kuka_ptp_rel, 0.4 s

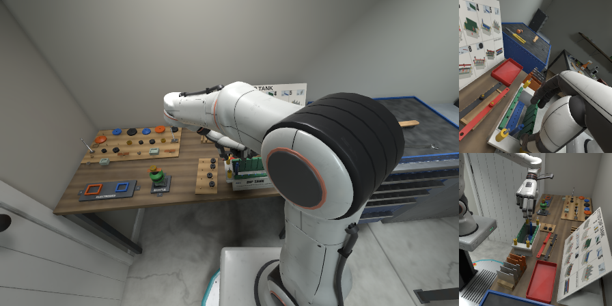R joints -38 10 108 -73 110 96, 479 129 183, 2 -15 -99, 9 -98 15, 72, tips 22 20 177, 33 112 178, 9 114 178, -14 57 94, -30 56 84. Torso joints 496. Base. Camera 20 158 710, 66 0 -75, 1 -100 0

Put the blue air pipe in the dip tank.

PTP_REL {A1 0.24, A2 0.42, A3 0.81, A4 1.23, A5 -1.97, A6 1.57}
GRIP(39.1)
SET_thumb({thumb_x -0.2, thumb_y 12.4, thumb_z 0.1})
SET_index({index_x 0.0, index_y -16.8, index_z 0.0})
SET_middle({middle_x 0.0, middle_y -16.5, middle_z 0.1})
